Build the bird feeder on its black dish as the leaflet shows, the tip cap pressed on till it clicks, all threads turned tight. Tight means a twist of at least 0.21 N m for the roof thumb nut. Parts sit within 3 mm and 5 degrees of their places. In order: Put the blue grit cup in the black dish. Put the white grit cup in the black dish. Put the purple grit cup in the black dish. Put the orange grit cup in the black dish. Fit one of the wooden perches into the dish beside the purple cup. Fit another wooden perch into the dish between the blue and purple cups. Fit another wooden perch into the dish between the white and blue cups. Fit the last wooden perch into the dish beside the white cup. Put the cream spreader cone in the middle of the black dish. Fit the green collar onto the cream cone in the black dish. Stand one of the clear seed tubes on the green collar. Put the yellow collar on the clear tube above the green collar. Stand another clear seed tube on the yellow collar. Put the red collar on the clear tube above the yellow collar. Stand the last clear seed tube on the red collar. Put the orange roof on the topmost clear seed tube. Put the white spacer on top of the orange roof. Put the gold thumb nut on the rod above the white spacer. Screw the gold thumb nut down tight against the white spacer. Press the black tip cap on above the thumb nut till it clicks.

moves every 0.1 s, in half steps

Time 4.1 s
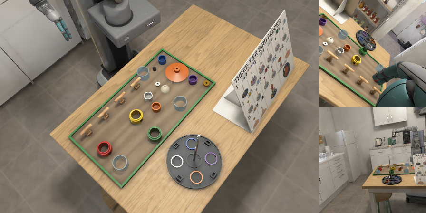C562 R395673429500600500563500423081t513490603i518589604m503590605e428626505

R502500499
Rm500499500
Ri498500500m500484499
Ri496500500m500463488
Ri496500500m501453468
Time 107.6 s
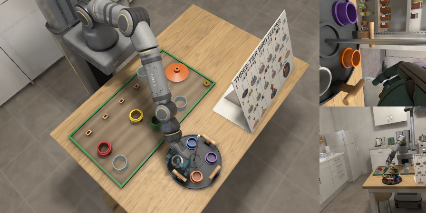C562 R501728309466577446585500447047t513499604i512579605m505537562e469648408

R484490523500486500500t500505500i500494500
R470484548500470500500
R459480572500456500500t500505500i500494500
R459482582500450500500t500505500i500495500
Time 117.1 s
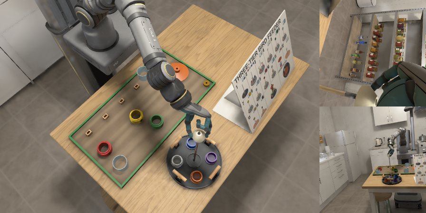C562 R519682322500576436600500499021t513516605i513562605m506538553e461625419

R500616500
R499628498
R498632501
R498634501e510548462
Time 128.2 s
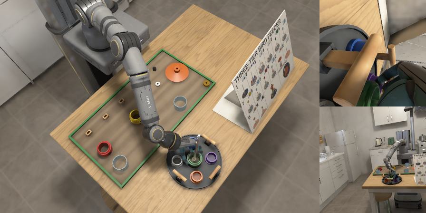C562 R519742322532577444587500550036t513506605i512572606m506538553e461663396

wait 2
Rt500504500i501496500
Rt501500500i499500500
Rt501499500i500501500
Rt501498500i500502500
R500498500t500498500i500502500
Rt500497500i500503500
Rm500500501
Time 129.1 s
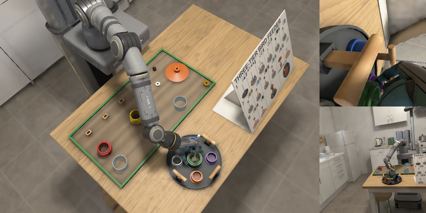C562 R519742322532577444587500550041t513503605i512576606m506538553e461663396

R498496501t500497500i500503500m500499505
R494486509m500498506
R486470515i501502500m500499506
R458448517500506500500m500500505
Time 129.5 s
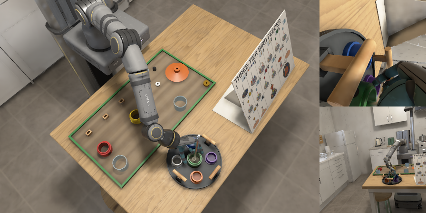C562 R517739323532577444587500549044t513500605i512578606m506536559e461660397

R430434514500512500500
R402432506500516500500
R386438501500516500500m500500501
R376448493500518500500
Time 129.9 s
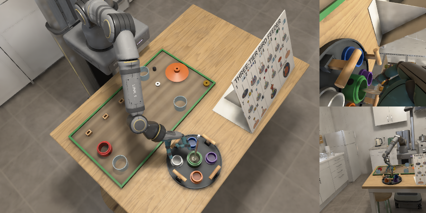C562 R502729324527576441591500542045t513500605i513578606m506536562e459645400

R371456489501518502500
R367464487501518502500
R366472485501518502500
R364480486500518500500
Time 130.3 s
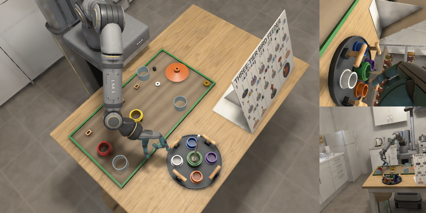C562 R481723322521577439594500533045t513500605i513578606m506536562e452637400

R363488485500518500500
R364496486500518500500e464492486
R366504485500518500500
R370520487500518500500
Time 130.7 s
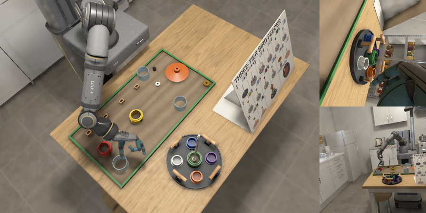C562 R459723319515576437597500523045t513500605i513578606m506536562e446635398

R380532488500518500500
R415530493501514502500
R453518496
hold
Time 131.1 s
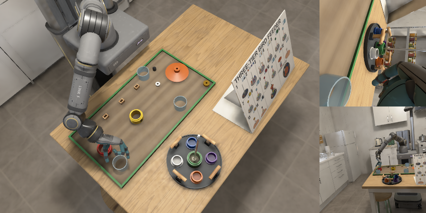C562 R446727318510577437599500516045t513500605i513578606m506536562e441637394

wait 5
R503498501
hold
hold
hold
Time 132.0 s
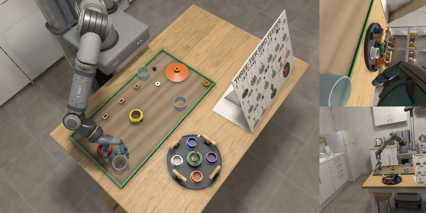C562 R446727318510577437599500516045t513500605i513578606m506536562e441637394

R500526500
R500552500
R500568500
R500566500
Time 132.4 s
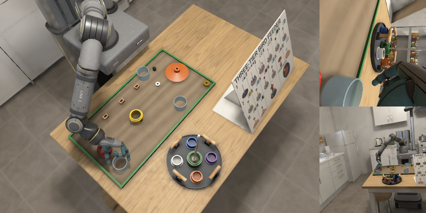C562 R446734318510577437599500516045t513500605i513578606m506536562e441641392

R501552502
R501538502
R500522500
hold
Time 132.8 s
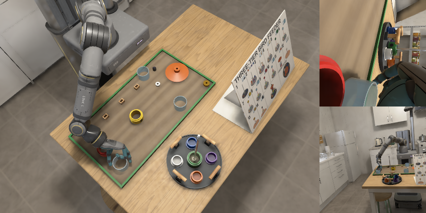C562 R446740318510577437599500516045t513500605i513578606m506536562e440646390

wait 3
Rt500504500i500497500
hold
Ri500497500
Rt500503500i500497500
Rt500503500i500497500
Rt500503500i500497500
Rt500503500i500497500
Rt500501500i500499500
Rt500505500i500494500m500500498
Rt500507500i500493500m500500497
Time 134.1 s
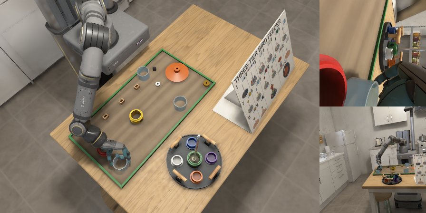C562 R446741318510577437599500516036t513506605i513573606m506536562e440646390

R500494500t500508500i500492500
R500482500m500500497
R516458501
R540430502m500500497
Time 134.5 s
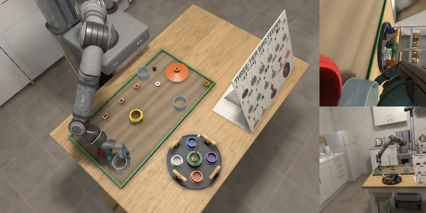C562 R446738318510577437599501516035t513507605i513572606m506537558e440645391

R567408502i501492500
R587398503
R595398505500498500500m500500498
R600398504499496498500
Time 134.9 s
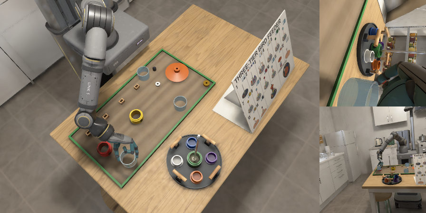C562 R458723319510577437599501516035t513507605i513572606m506536556e445634398

R600398504501492497500
R600396504502486499500m500501498
R597396504500480500500
R597396504500478500500
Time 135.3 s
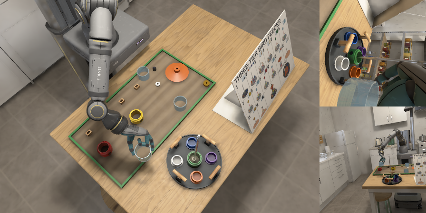C562 R474707320514577438597500522036t513507605i513572606m506537553e448627406

R595394505500478500500
R595392505500478500500
R594392506500478500500
R591390505500478500500
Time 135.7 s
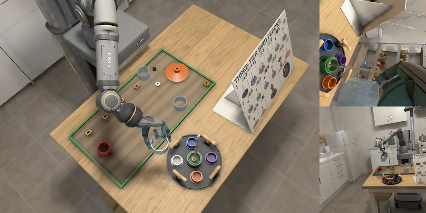C562 R490690320522577440594500534036t513507605i513572606m506538553e450624410

R589392506500478500500
R592394507499478498500
R601410506499480498500
R616436503501486497500
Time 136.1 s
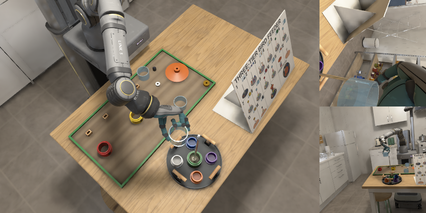C562 R505673322529577443589500545036t513507605i513572606m506538553e452625410

R605464501502490499500
R572484502
hold
R510496500
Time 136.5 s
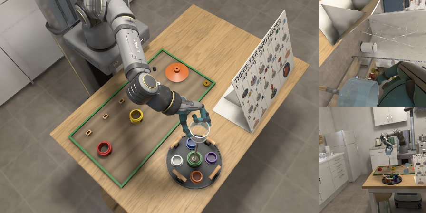C562 R518669322531577444587500549036t513506605i513572606m506538553e456631407

hold
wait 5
R497498499
hold
hold
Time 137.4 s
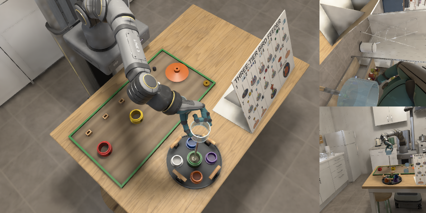C562 R518669322532577444587499549036t513506605i513572606m506538553e456631407

R499526498
R498556497
R499592498t502508500
R499612498
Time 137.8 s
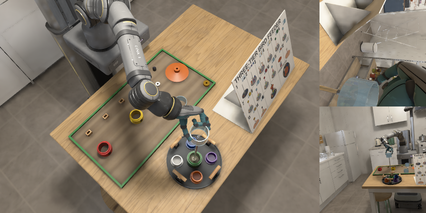C562 R518678322532577444587499549036t513507605i513572606m506538553e457632406

R498622501
R498628501
R498628501t499508500
R498630501
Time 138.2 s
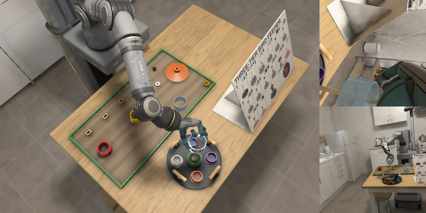C562 R518698322532577444587499549035t514507605i513572606m506538553e459637404

R499630498
R497630499
R498630501
R498624501
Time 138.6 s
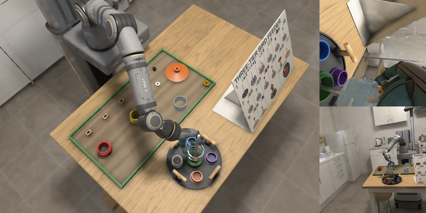C562 R518719322532577444587499549035t513507605i513572606m506538553e460646400

R500598500
R500568500
R500540500
R498524501
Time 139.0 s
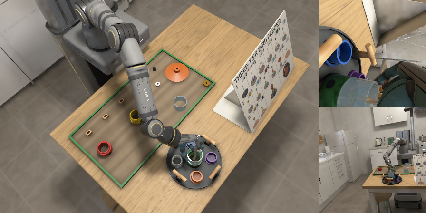C562 R518731322532577444587499549035t513507605i513572606m506538553e460654397

R499516498
R500512500
hold
hold
